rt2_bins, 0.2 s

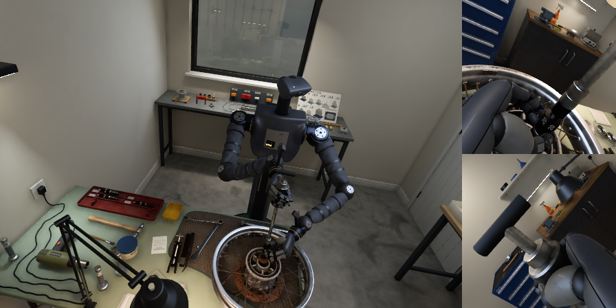R 692 57 547, 70 71 -8, 71 -71 -2, 0, tips 16 52 117, 21 56 124, 5 37 119, -12 45 119, -26 65 109. L 655 36 197, 21 -88 -42, -97 -23 0, 19, tips 15 -29 124, 24 -63 125, 6 -63 125, -10 -40 59, -21 -40 53. Base. Camera 1415 -89 1157, -84 -10 -54, -18 98 11

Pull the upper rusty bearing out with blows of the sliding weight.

0 128 128 128 128 128 128 255 128 128 128 128 128 128 128 128 128 128 128 128 128 128 128 132 129 128 128 128 128 243 128 128 128 128 128 128 128 128 128 128 128 128 128 127 127 128 128 128
